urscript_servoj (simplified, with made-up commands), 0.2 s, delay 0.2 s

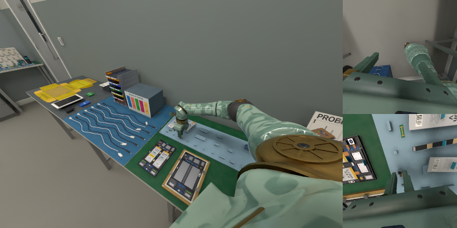R joints 61 56 -82 74 -125 81 -25, 465 -422 941, 0 0 -100, 36 -93 0, 17. L joints 83 91 -79 130 128 -111 75, 299 398 1161, 0 0 -100, 0 -100 0, 110. Torso joints 479. Base. Camera 95 -53 1529, 62 -48 -62, -62 -79 0
right: servoj([1.0697, 0.9779, -1.4347, 1.2999, -2.1819, 1.4129, -0.4345])
right: rq_move(216)
left: servoj([1.4415, 1.5952, -1.3702, 2.2631, 2.2334, -1.9454, 1.3027])
left: rq_move(0)
set_torso([0.479])
set_base([0.000, 0.000, 0.0000])

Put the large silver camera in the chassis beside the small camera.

right: servoj([1.0577, 0.9712, -1.4332, 1.2933, -2.1848, 1.3992, -0.4232])
set_base([0.000, 0.000, 0.0001])
